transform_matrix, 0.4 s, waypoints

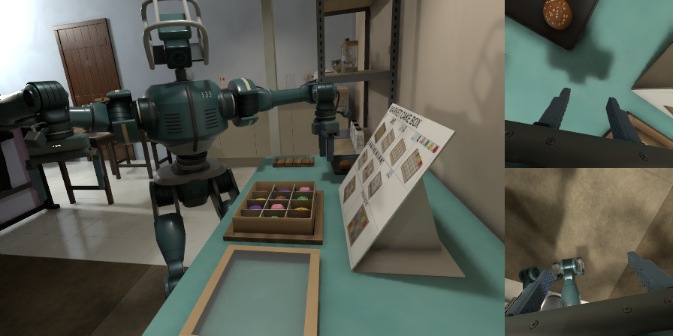R 397 -338 163, 0 0 -100, -1 -100 0, 110. L 312 404 94, 0 0 -100, 98 -21 1, 54. Base. Camera 1153 -169 373, -90 32 -29, 36 93 -9
right matrix: 1.000 -0.008 0.002 0.397 -0.008 -1.000 0.001 -0.338 0.002 -0.001 -1.000 0.163; gripper: 0.110
left matrix: 0.215 0.977 0.005 0.312 0.977 -0.215 -0.004 0.404 -0.003 0.005 -1.000 0.094; gripper: 0.054
base: 0.000 0.000 0.000

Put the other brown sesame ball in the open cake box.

left matrix: -0.177 0.984 0.003 0.262 0.984 0.177 0.000 0.519 0.000 0.003 -1.000 0.070
